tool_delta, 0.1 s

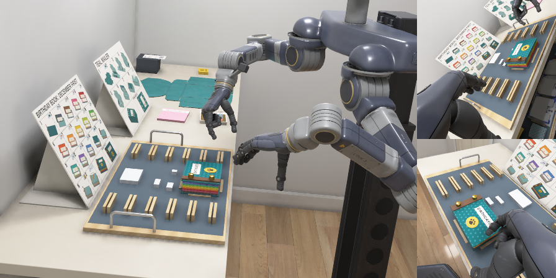R 92 614 1791, 37 88 -30, -82 16 -55, 39, tips 15 10 124, 15 84 125, 7 44 74, -10 40 66, -22 39 60. L 170 556 1346, -18 97 18, 70 26 -67, 96, tips 15 12 123, 21 -106 124, 4 -106 125, -13 -107 122, -28 -104 102. Base. Camera 763, 2 34 94, 100 -7 0

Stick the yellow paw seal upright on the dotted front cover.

R486464469501500500499t500500500i500500500m500500500r500500500l500500500 L500500500t500500500 B500500500
